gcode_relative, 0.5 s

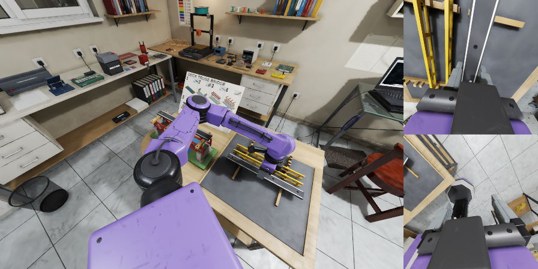R 398 -257 342, 0 0 -100, -1 -100 0, 94. L 485 205 60, 0 0 -100, -89 -46 0, 39. Head 62 47. Camera 88 70 648, 32 60 -73, 88 -47 0

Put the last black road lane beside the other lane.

T2 G91 G1 X-35.0 Y45.6 Z95.0 A0.0 B0.0 C0.0 S29.2
